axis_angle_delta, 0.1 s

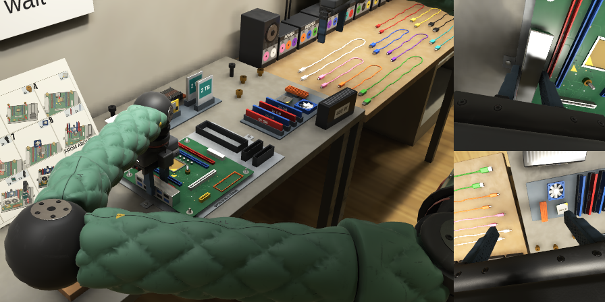R 671 -569 233, 0 0 -100, 0 100 0, 110. L 745 135 38, 0 0 -100, -6 -100 0, 34. Camera 50 830 823, 48 -67 -57, -80 -60 3

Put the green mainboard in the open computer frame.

right position: 0.0 0.0 0.0; rotation: 0.61 0.58 0.54 0.1
left position: 0.0 0.0 -0.1; rotation: -0.87 0.47 -0.12 0.2; gripper: 4.6
